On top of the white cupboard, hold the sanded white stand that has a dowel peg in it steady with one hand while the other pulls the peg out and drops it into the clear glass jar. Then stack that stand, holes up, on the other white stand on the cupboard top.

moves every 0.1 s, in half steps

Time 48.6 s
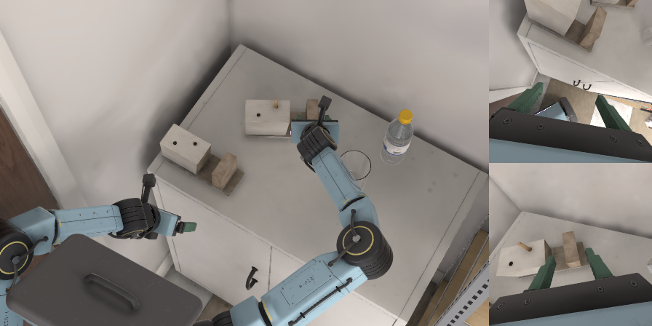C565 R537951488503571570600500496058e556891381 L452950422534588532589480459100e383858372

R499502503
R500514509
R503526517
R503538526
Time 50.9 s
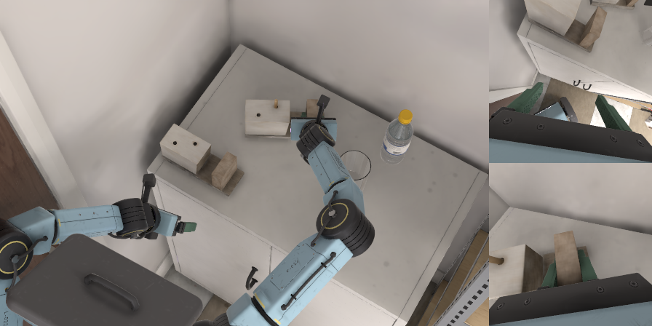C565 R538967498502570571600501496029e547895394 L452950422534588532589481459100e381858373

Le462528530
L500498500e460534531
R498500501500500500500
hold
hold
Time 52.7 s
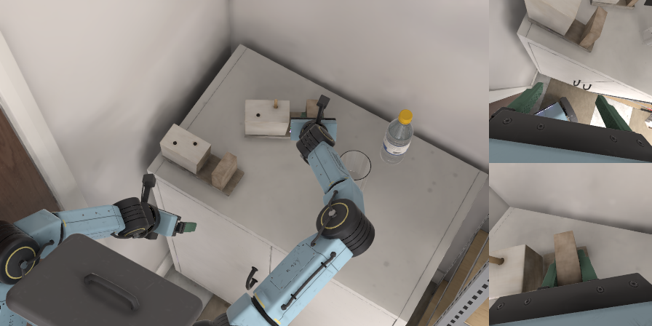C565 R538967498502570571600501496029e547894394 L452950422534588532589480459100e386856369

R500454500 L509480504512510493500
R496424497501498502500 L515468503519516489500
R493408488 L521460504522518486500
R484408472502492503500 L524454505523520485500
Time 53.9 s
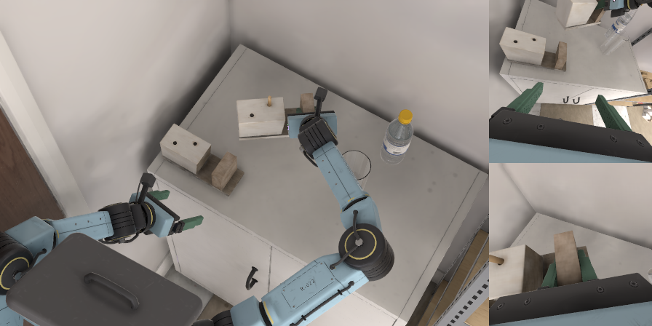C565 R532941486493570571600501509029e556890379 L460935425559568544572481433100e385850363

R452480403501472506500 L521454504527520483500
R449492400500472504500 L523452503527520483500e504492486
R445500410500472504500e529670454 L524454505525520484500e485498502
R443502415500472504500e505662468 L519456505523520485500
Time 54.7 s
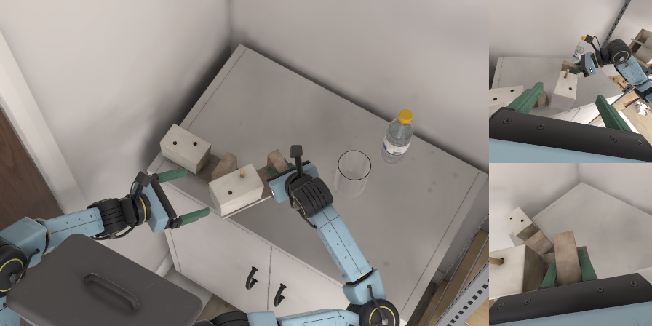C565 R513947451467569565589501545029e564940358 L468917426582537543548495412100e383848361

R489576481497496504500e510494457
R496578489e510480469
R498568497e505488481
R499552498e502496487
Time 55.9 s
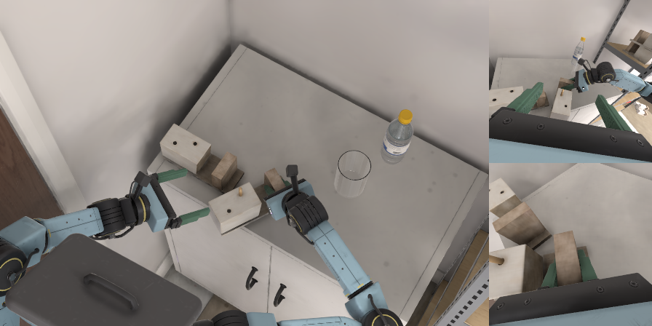C565 R512967450467569564589500546029e566938349 L468917426583537543548494412100e383848362

hold
R500498500
hold
hold
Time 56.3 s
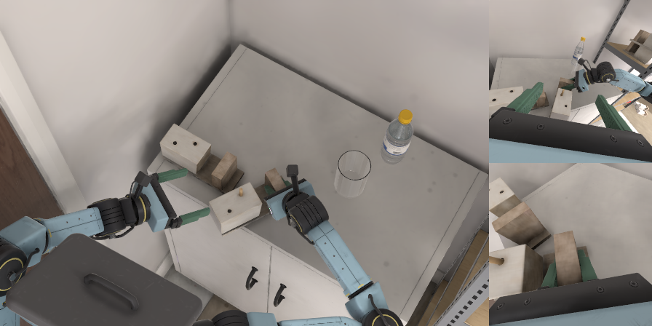C565 R513967450467570564589500546029e566938349 L468917426583537543548494412100e383849362

R500498500
hold
hold
hold
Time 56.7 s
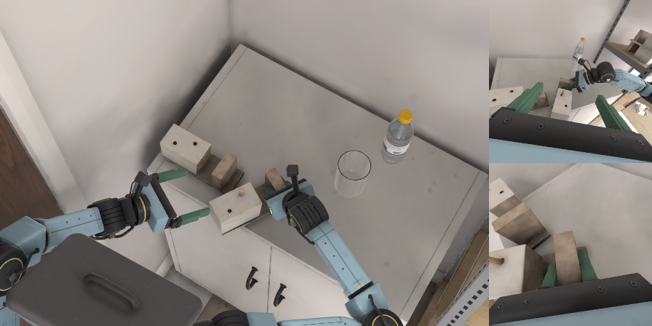C565 R513967450467569564589500546029e566938349 L468917426583537543548494412100e383848362

R500500500500500500525 L500500500500500500488
hold
hold
hold
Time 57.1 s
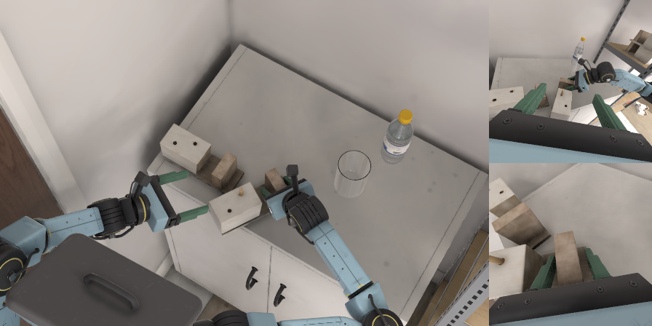C565 R513967450467569564589500546054e566938349 L468917426583537543548495412088e383848362

R499494498 L502492499502500499500
R497474499499500503500 L505474502503500498500
R496448500498500501482 L511452503507500496500
R490424499496500500500 L514434504510500494500
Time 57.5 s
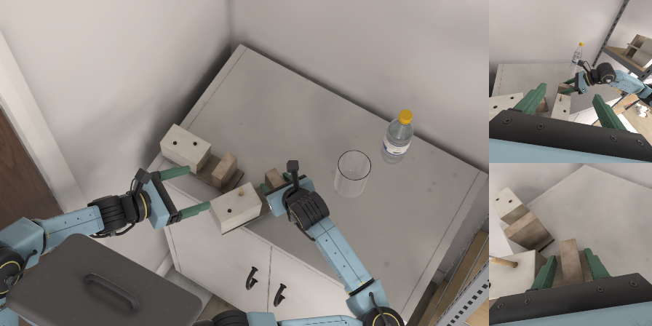C565 R512959450467570563589501546046e566937350 L470910427583533544548497412088e382847360

R477412488491498496500 L515430503512500493500
R455418473481498490500 L513444502509500495500
R437430462474500487500 L507464501505500497500
R431440459473500485500
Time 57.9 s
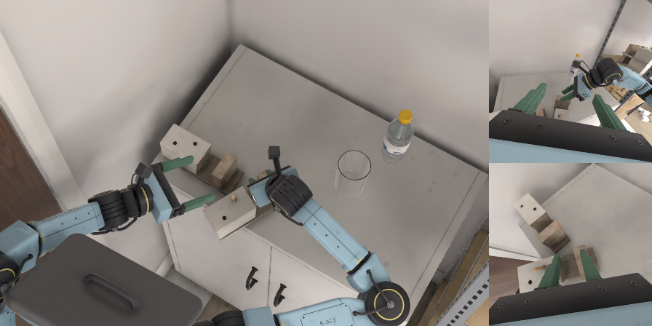C565 R504944444471579554589501546036e567921361 L472900427584529546548500412088e381845356

R437448462474498487500 L500496500
R454460471481498490500
R471476482487500493500
R489490492
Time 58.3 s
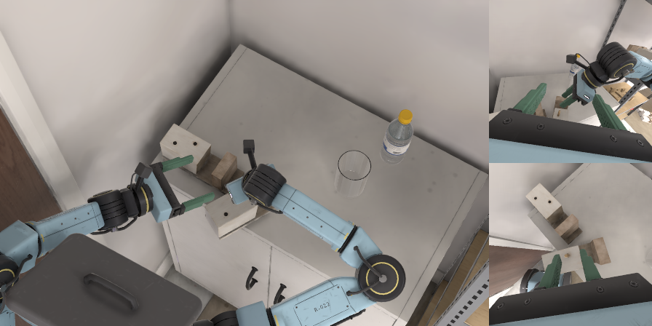C565 R493935437478588542589500546036e564901370 L472899427584528546548500412088e381845356

R497496499
hold
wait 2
L500502500
Re499508503 L500508500e502508499
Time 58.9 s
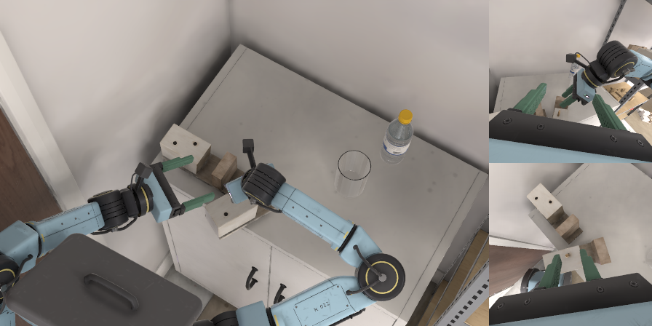C565 R493935438478588541589501546036e563900370 L472899427584528546548500412088e381845356

Re499510503 L500514500e502514499
R500500500e497510502 L500516500e500518500
Re497510502 L500518500e500520500
R500498500e497512502 L500522500e500524500
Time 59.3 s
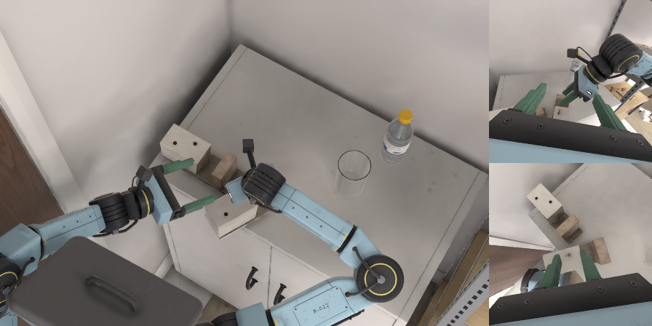C565 R493935437478588541589501546036e563902370 L472903427584528546548500412088e381848356

Re497514502 L500528500e500528500
Re495514503 L500530500e500532500
Re495516503 L500534500e500536500
Re495518503 L500536500e500538500
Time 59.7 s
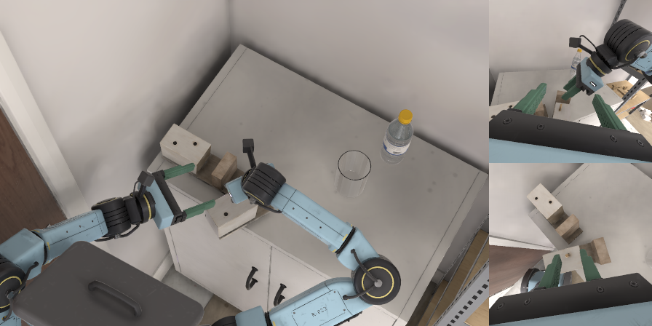C565 R493935437478588541589501546036e562906371 L472909427584528546548500412088e381855356

R499498503e492518502 L500540500e500540500
Re492518502 L500542500e500542500
Re492518502 L500542500e500542500
Re492518502 L500542500e501542502
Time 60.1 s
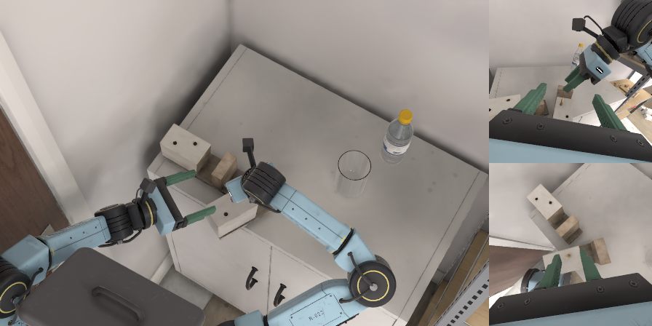C565 R493934438478588541589501546036e561910371 L472920427584528546548500412088e381864356

Re491518500 L500544500e503542501
Re491518500 L500546500e503542501
Re491518500 L500546500e503542501
Re489518501 L500544500e503542501
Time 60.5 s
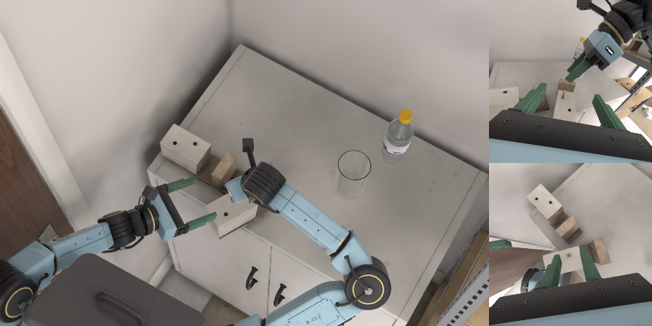C565 R493934438478588541589501546036e559914371 L472928427584528546548500412088e382873356

Re489518501 L500544500e501542502
Re489518501 L500542500e500540500
R498500501e489518501 L500540500e500540500
Re488518500 L500538500e499540498
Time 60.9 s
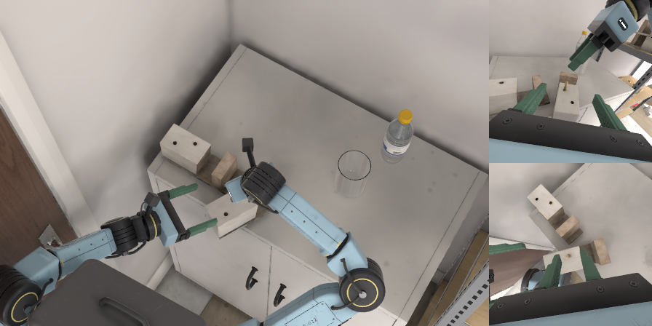C565 R493934438478588541589501546036e556918371 L472939427584528546548500412088e382882356

Re488518500 L500534500e497540499
Re488518500 L500530500e495540498
R501500502e488516500 L500528500e496534500
Re491512500 L500526500e498528501
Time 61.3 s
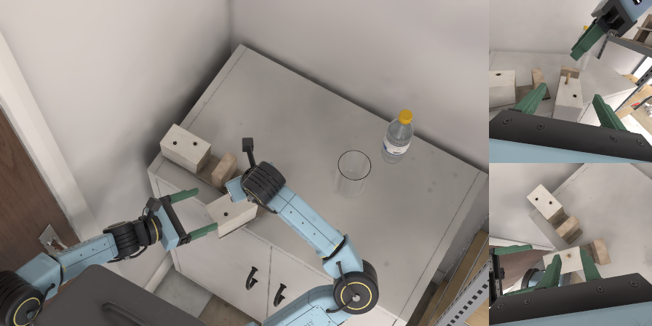C565 R493934438478588541589501546036e554922371 L472945427584528546548500412088e381890356

Re493510499 L500522500e500522500
R500502500 L500518500e500518500
L500514500e500512500
R500502500 L500508500e500508500
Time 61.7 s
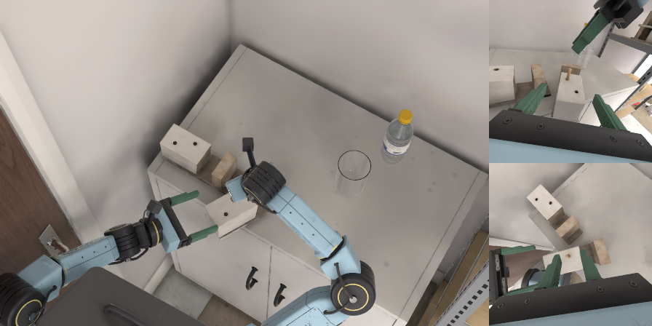C565 R493934438478588541589501546036e553923371 L472948427584528546548500412088e381894356

hold
L500502500
hold
hold
R495520498 L509514504497498504504
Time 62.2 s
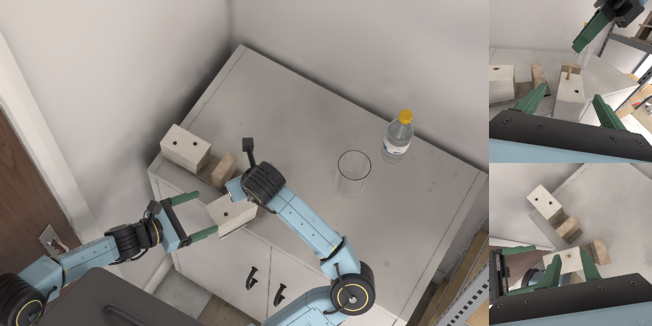C565 R493935438478588541589501546036e552923371 L472949427584528546548500412088e381895356

R490538494 L520530507493496508500
R490550494 L531542510492496514500
R489554497 L536546514492496514500
R491550500 L537546516494496510500
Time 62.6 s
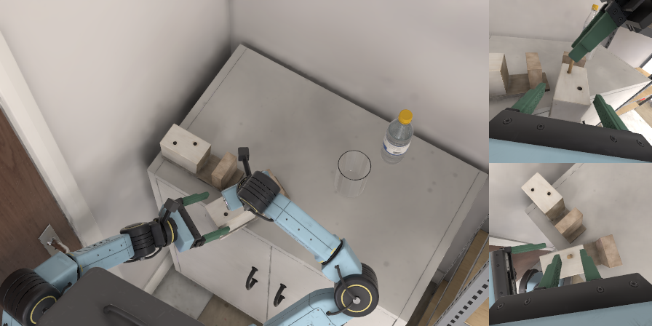C565 R491946437478588541589501546036e555928371 L479958430580539546550500414092e387898360

R493544504500498500500 L534540515497498506500
R496538505 L526530513
R496532505 L518522511
R497518504 L510512506
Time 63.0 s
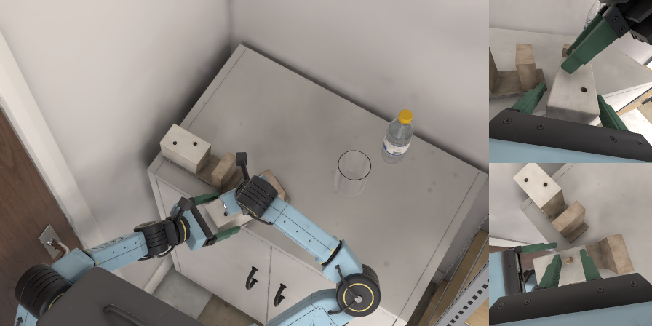C565 R490953438478588541588500547036e556931372 L484964432579541546551500414092e394902363

hold
hold
hold
R502500499500500500484 L500502500500500500461
hold
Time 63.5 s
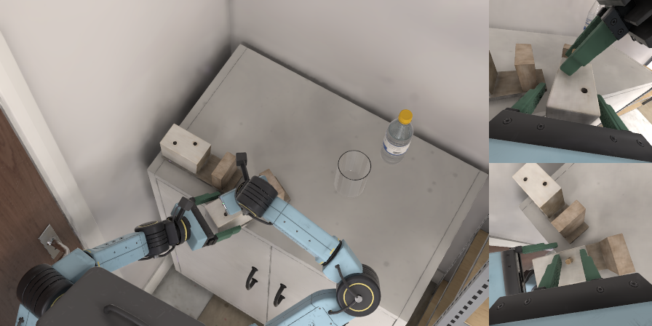C565 R490953438478588541588501547036e556931372 L484964433579540547551500414091e395903363

R500500500
hold
hold
hold
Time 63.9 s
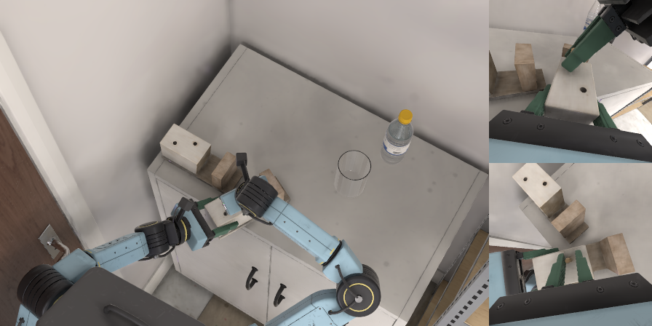C565 R490953438478588541588501547020e556931372 L484964433579540547551500414066e395903363

R500500500500500500480
hold
hold
hold
R501498502
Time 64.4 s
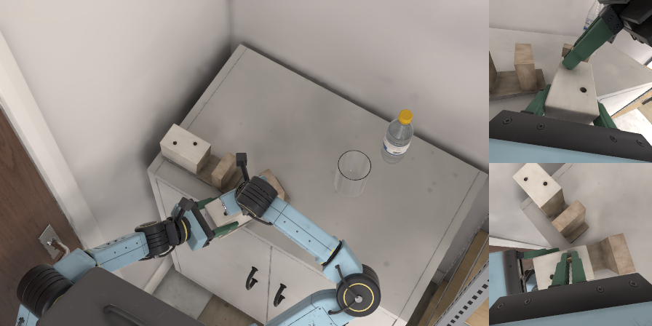C565 R490953438477588541588501547007e556931372 L484964433579540547551500414066e395903363

R501486502
R501470502
R500458500
R500456500
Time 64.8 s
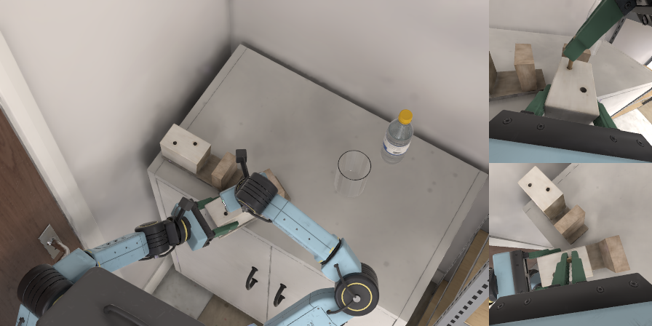C565 R490948438477588541588501547007e555928372 L484964433579540547551500414066e395903363

R500460500
R500466500
R500480500
R500492500
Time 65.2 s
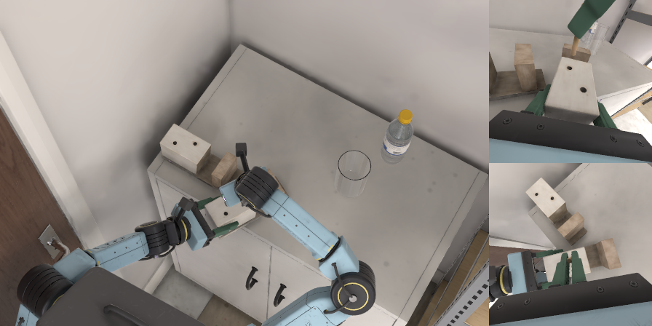C565 R490941438478588541588501547007e553924372 L484964433579540547551500414066e395903363

hold
hold
R522500506500508500500e505510502
R547496515500516500500e511518499
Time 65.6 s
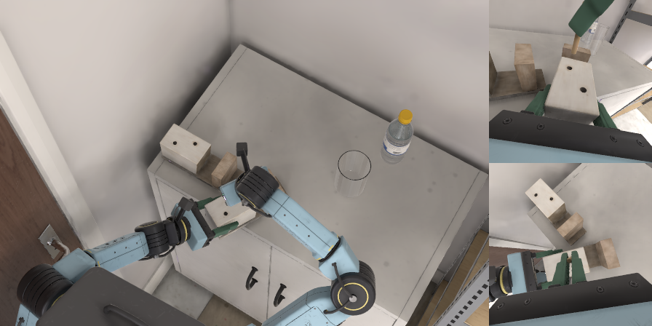C565 R490941438478588541589500546007e553925372 L484964433579540546551500414066e395903363

R575492522500524500500
R595488527501530497500
R612488531501536497500
R620486534501538497500
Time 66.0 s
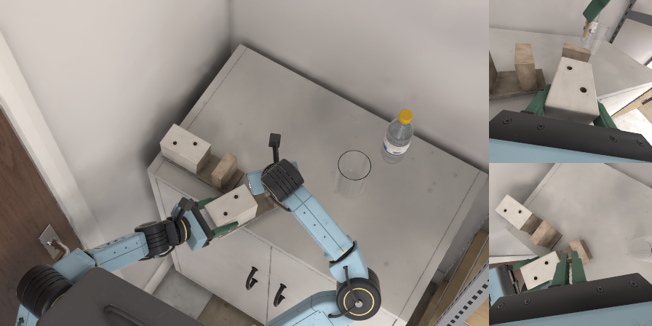C565 R511938444488588545597500525007e556929369 L484964433579540547551500414066e395903363

R624486533499540498500
R626486532501540497500e504508500
R624486533501540497500e500504504
R622486533502540499500
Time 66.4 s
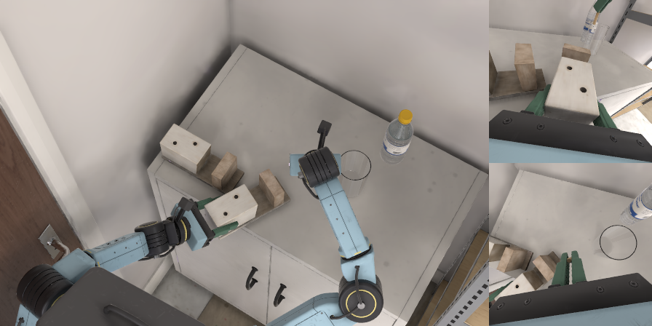C565 R537935451501588547600500496007e557931369 L484964432579540547551500414066e395903363

R611486530501536497500
R596488524501532497500
R572492517501524497500
R548494512501516497500
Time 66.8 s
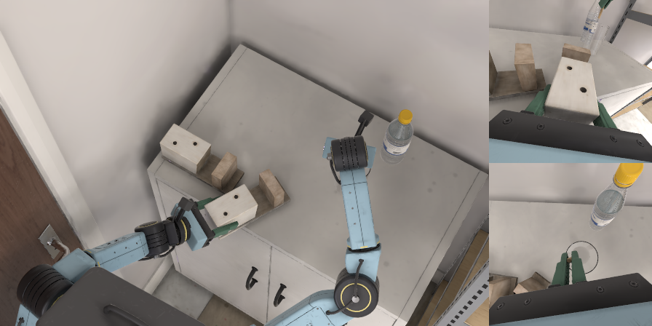C565 R558933456512589545596500473007e555927371 L484964432579540547551500414066e395903363

R525496509
hold
hold
hold
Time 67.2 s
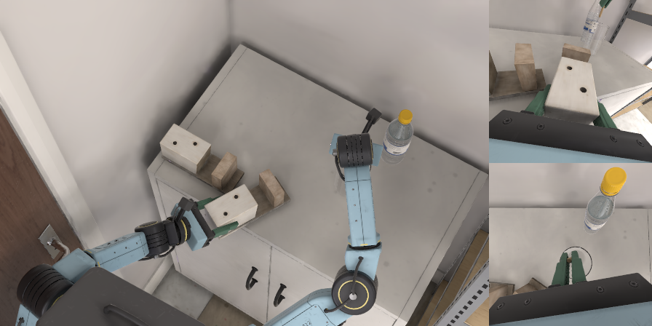C565 R561933457514588545595499470007e554927372 L484964432579540547551500414066e395903363

hold
R500514491501500502500
R500532484
R502552487
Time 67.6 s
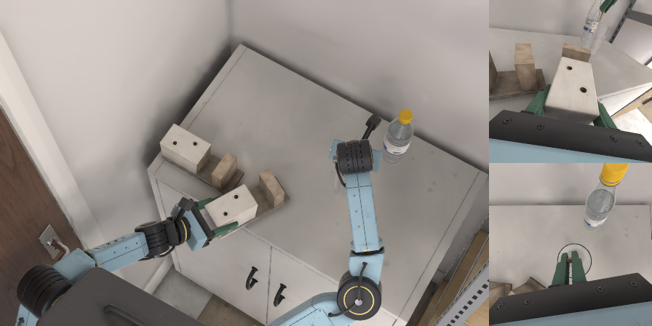C565 R561937455514588545595500470007e557930370 L484964432579540547551500414066e395903363

R501564497
R500562500
R500548500
R500526500
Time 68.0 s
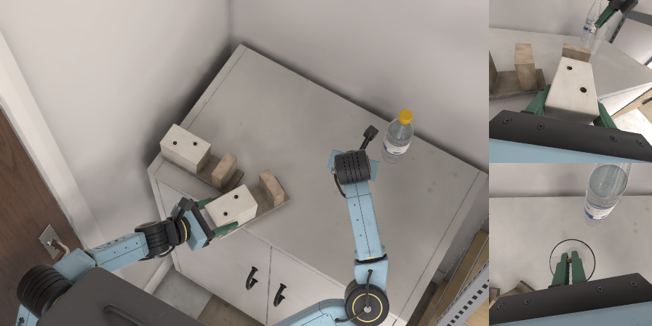C565 R561949455514588545595500470007e561939368 L484964432579541547551500414066e395903363

hold
hold
hold
R500500500500500500513
hold
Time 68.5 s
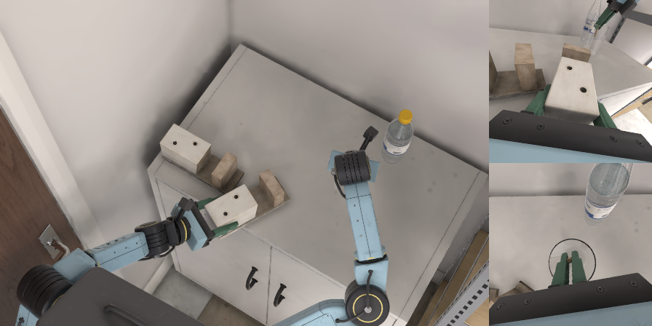C565 R561949455514588545595500470007e562940367 L484964432579541547551500414066e395903363

hold
hold
R500488500e497496506
R500466500
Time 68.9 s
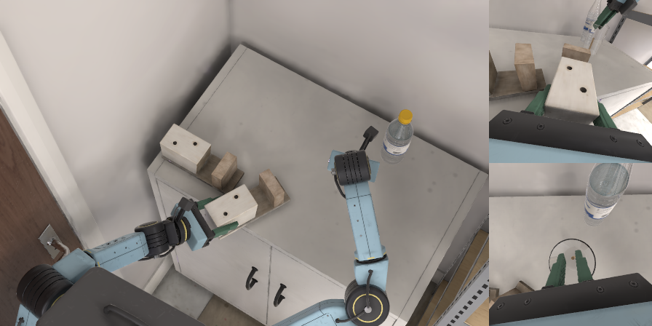C565 R561948455514588545595500470020e561940368 L484964432579541547551500414066e395903363

R498446501500502500500
R496430500498502501500
R485440497493504504500
R466464492485510511500
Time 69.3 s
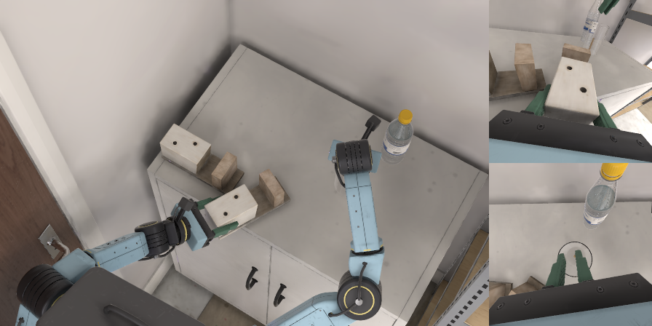C565 R560936455513589543595501469020e556929370 L484964432579540547551500414066e395903363

R443490484476518518540
R421510478468524525540
R407522474464526530540
R399528472460530534540e462466522
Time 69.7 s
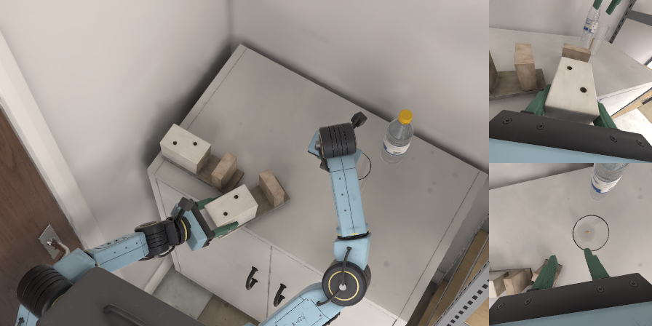C565 R544936450502598521588508453059e549921376 L484964432579541547551500414066e395903363

R394530470458532535540e460462518
R391528469457532533527e466478521
R392530471456530536500e478498526
R390530472456532536500e489508525
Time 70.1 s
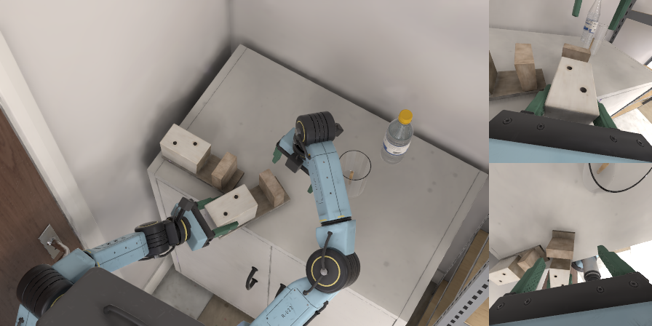C565 R524942444482598494574510433100e542917380 L484964432579541547551500414066e395903363

R396526474460530534500
R407520477462526530500
R426516482469522527500
R446512489479516519500
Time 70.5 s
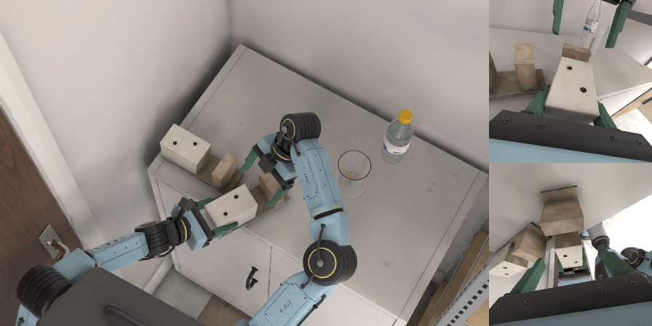C565 R503947439457586473557502418100e541919384 L484964432579541547551500414066e395903363

R468506493488510511500
hold
R497502499
hold
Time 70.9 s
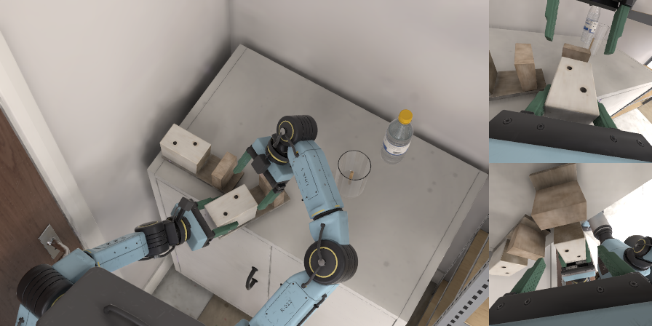C565 R497948438450581469552500415100e541920384 L484964432579541547551500414066e395903363

R500500500
R496508497
R491522491
R483538486500502500500
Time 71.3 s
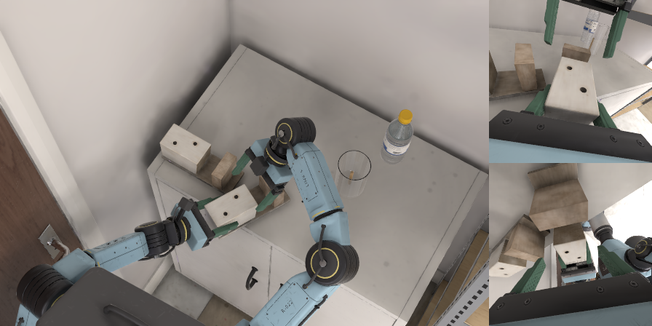C565 R496950437450581469552500415100e543921384 L484964432579541546551500414066e395903363

R480550484501504502500
R477554483
R478552485
R482546489
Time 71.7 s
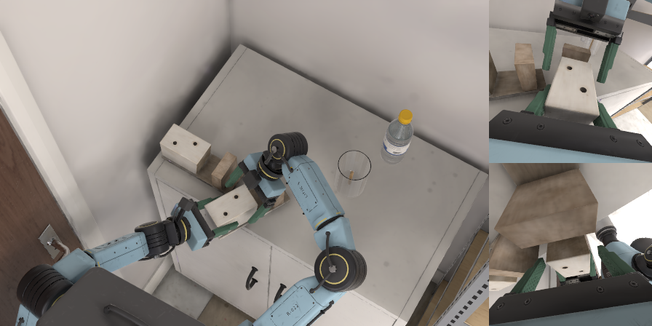C565 R491961433449581471551501414100e547924381 L484964432579541547551500414066e395903363

R486536492
R490524494
hold
R500502500
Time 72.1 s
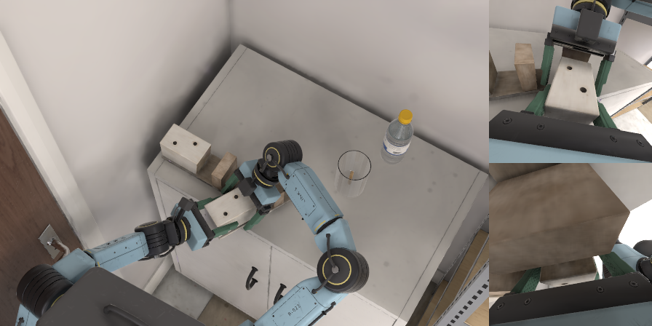C565 R489967432449581470551501414100e548926381 L484964432579541547551500414066e395903363

R501500502500500500460
R500500500500500500460
R500500500500500500460
R500500500500500500470
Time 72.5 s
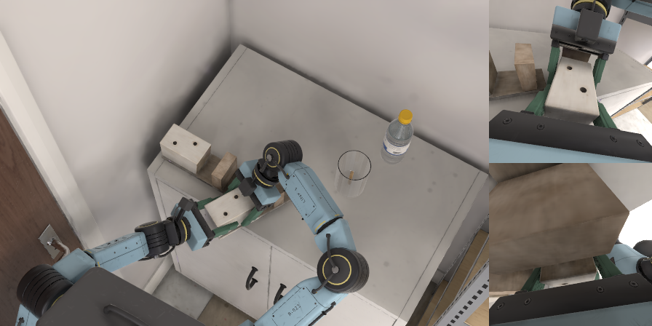C565 R489967432449581471551501414069e548926381 L484964432579541547551500414066e395903363

hold
hold
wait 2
L498500501499498498526
hold
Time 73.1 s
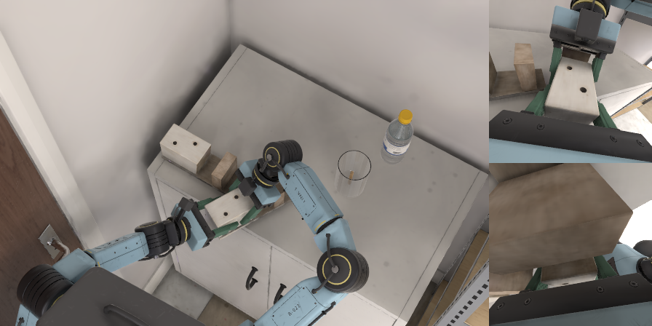C565 R489967432449581470551501414066e548926381 L484964433579541547551500414073e395903363

hold
L500498500500500500500
hold
hold
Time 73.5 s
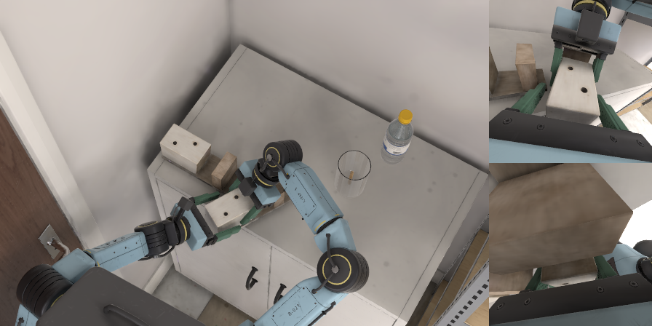C565 R489967432449581471551501414066e548926381 L484964433579541547551500414092e395903363

L493496495
L478488485
L457480472
L438478459
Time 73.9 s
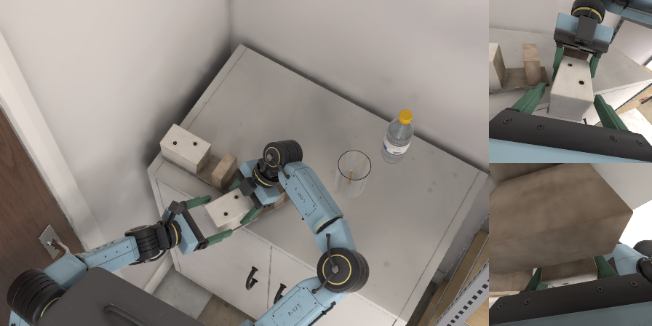C565 R489967432449581470551501414066e548926381 L477961428579540547551500414092e392899359

R500492500 L431482451
R500476500 L436490447
R500458500 L447498450
R500448500 L460502461
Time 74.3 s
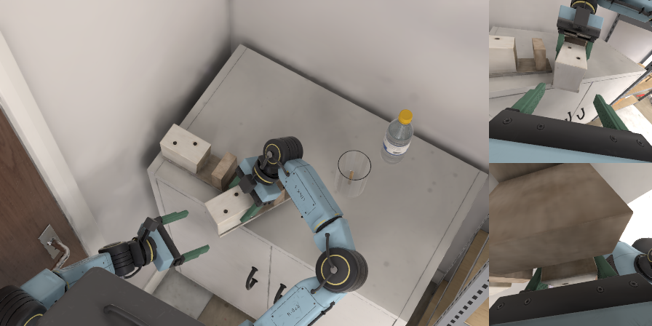C565 R489961432449581470551500414066e547925381 L464959418579540547551500414092e384891349

R500448500 L477502479
R499458503 L491500491
R498474501
hold
